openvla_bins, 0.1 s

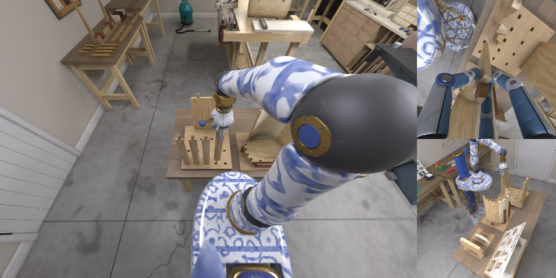R 54 -32 630, -1 53 85, 2 -85 53, 6, tips 0 -20 146, 5 3 146, -6 4 146. Base. Head 0 58. Camera 861, 0 -53 -85

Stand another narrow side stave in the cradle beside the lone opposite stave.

135 127 127 129 135 139 15 128 128 128 128 128 128 128 128 128 128 128 128 128 128
